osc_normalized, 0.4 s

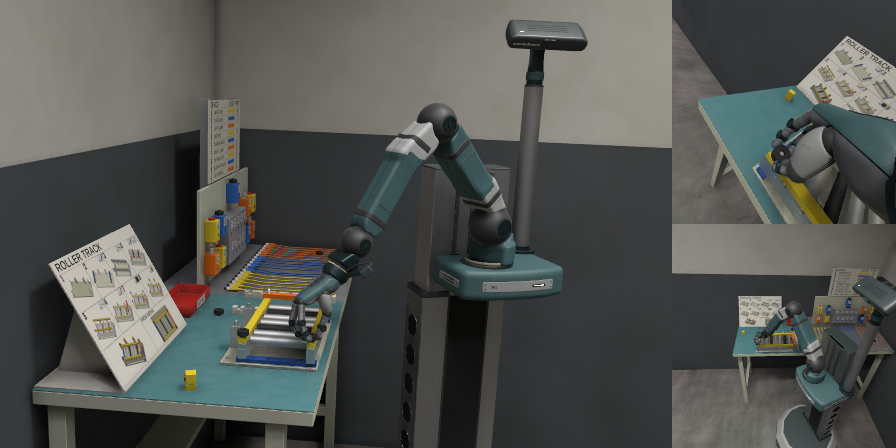R 249 -535 81, 21 -2 -98, 3 -100 2, 13, tips 8 31 123, 25 58 125, -1 61 124. Base. Camera 1680 -941 628, -94 30 -19, 29 96 4

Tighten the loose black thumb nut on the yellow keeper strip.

[-0.005, -0.002, 0.002, 0.028, -0.089, -0.119, 1.00, 0.008, -0.001, -0.004, -0.004, -0.007, -0.003, 0.001, -0.002, -0.003, 0.000, 0.000, 0.000]
